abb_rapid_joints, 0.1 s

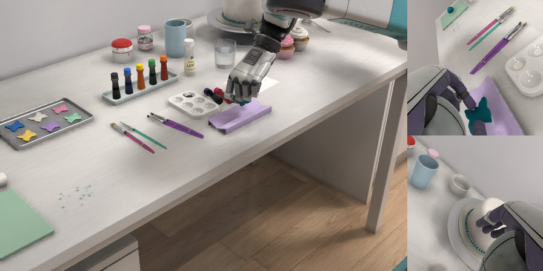R joints 102 13 -72 89 55 -97 68, 622 55 946, 0 0 -100, 100 0 0, 93, tips 15 -10 122, 21 103 119, 4 105 123, -13 105 119, -28 101 98. L joints -32 120 27 126 76 -92 149, 429 390 795, 0 0 -100, 4 -100 0, 3, tips 18 -30 105, 19 -63 105, 7 -33 73, -8 -29 66, -17 -31 59. Torso joints 228. Camera -329 1218 1400, 62 -58 -53, -68 -73 -1
T_ROB_R: MoveAbsJ [102.0,12.9,-71.6,89.3,54.6,-97.2,68.3], vmax, fine, tool0;
T_ROB_R: g_MoveTo 93.1;
T_ROB_R: Set_thumb [14.8,-9.7,122.0];
T_ROB_R: Set_index [21.3,103.4,119.1];
T_ROB_R: Set_middle [3.9,105.1,122.9];
T_ROB_R: Set_ring [-12.6,105.4,119.5];
T_ROB_R: Set_little [-28.4,101.5,98.4];
T_ROB_L: MoveAbsJ [-32.1,119.7,26.6,126.3,75.8,-92.5,149.0], vmax, fine, tool0;
T_ROB_L: g_MoveTo 2.7;
T_ROB_L: Set_thumb [17.9,-30.2,104.9];
T_ROB_L: Set_index [19.0,-63.1,104.8];
T_ROB_L: Set_middle [6.5,-32.7,72.7];
T_ROB_L: Set_ring [-8.4,-29.4,66.5];
T_ROB_L: Set_little [-17.5,-30.9,59.1];
Set_torso [227.9];

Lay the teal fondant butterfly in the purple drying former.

T_ROB_L: MoveAbsJ [-32.5,119.9,26.7,126.2,76.0,-92.2,149.2], vmax, fine, tool0;
T_ROB_L: g_MoveTo 0.0;
T_ROB_L: Set_thumb [17.7,-32.3,103.5];
T_ROB_L: Set_index [19.6,-58.6,102.7];
T_ROB_L: Set_middle [6.5,-32.7,72.5];
T_ROB_L: Set_ring [-8.1,-29.1,65.6];
T_ROB_L: Set_little [-15.9,-31.1,60.5];
